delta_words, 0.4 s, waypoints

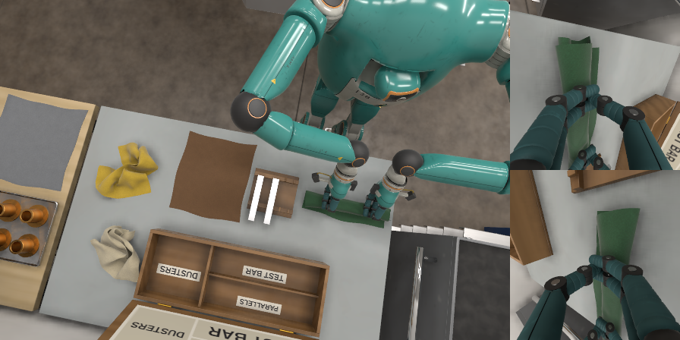R 237 915 36, -11 83 -55, 16 56 81, 0, tips 0 1 142, 12 0 144, -12 0 144. L 369 914 10, -12 82 -56, -17 -57 -81, 0, tips 0 -1 142, 12 -2 145, -12 -3 144. Base. Camera 1804, 0 99 17, 100 0 0

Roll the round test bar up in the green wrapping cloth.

R down 5 near 1 tipaway 0t500519489i500484491m500486492 L down 6 near 2 tipright 1t500481489i500517491m500516492
